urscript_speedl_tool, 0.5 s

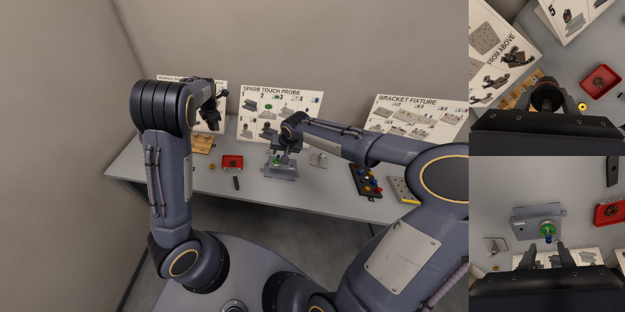R 202 515 443, 8 94 33, -98 0 21, 42. L -104 485 606, 1 95 32, 56 26 -79, 52. Base. Camera 666, 0 77 64, 100 0 0

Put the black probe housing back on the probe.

speedl(in_tool([0.017, -0.188, -0.053, -0.01, 0.00, 0.00]), a=5) # right
rq_move(133) # right
speedl(in_tool([0.115, 0.208, -0.032, -0.17, -0.15, -0.08]), a=5) # left
rq_move(159) # left
set_base([0.000, 0.000, 0.000])
